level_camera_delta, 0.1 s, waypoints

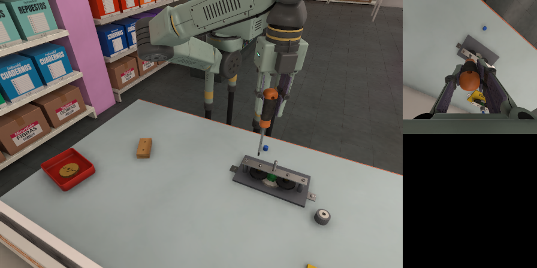R 152 288 461, -1 100 0, 99 1 10, 30. Base. Camera 520, 0 63 78, 100 0 0

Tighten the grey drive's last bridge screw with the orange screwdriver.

R486501502500454500470 B500500500
